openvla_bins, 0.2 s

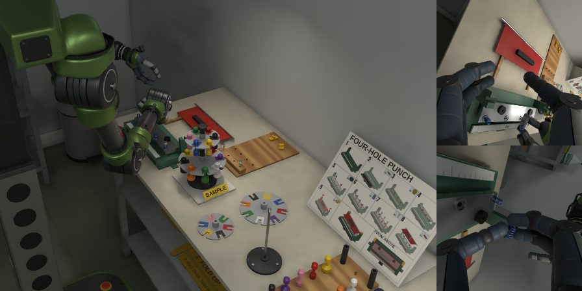R -291 -134 2075, -51 -12 85, -51 -76 -41, 2, tips 0 -10 129, 12 6 130, -12 11 131. L -268 -280 2191, 67 64 38, 63 -21 -75, 40, tips 0 29 146, 12 -28 146, -12 -28 147. Base. Camera 2038, 2 -81 -58

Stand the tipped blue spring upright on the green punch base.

126 128 128 125 130 190 0 128 128 128 128 128 128 128 128 128 124 124 122 103 129 122 80 128 128 128 128 128 128 128 128 128 128 128 128
